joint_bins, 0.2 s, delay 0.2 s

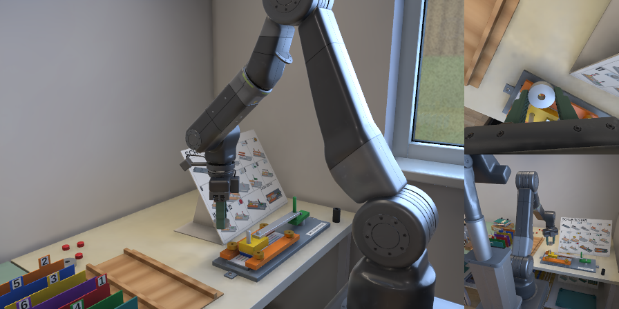R joints -1 34 99 0 47 147, 491 -55 104, 0 0 -100, 56 -83 0, 40. Torso joints 442. Base. Camera -115 690 508, 59 -77 -24, -80 -61 -1

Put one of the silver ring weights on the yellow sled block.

131 115 139 128 131 111 1 128 128 128 128
